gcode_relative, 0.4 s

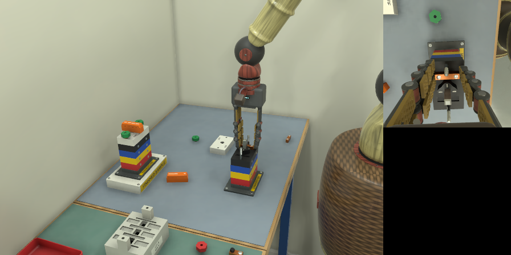R 421 -24 132, 0 1 -100, -100 9 0, 38. Camera 244 1006 705, 29 -84 -45, -95 -30 -5

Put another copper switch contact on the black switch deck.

G91 G1 X0.0 Y0.1 Z-0.4 A0.0 B0.0 C0.0 S48.7
